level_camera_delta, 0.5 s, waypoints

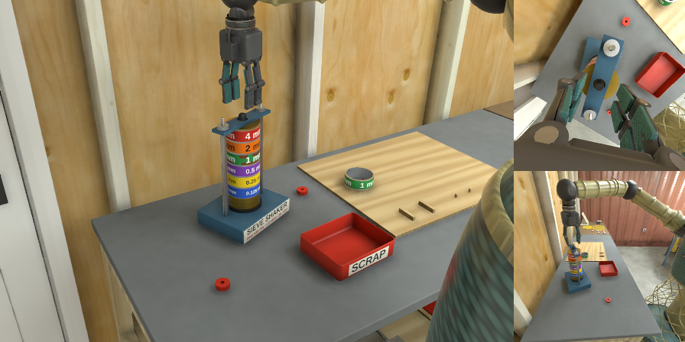R -35 389 1070, 0 100 0, 79 0 -61, 50. Camera 718, 0 48 88, 100 0 0

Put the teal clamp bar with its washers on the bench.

R500543499
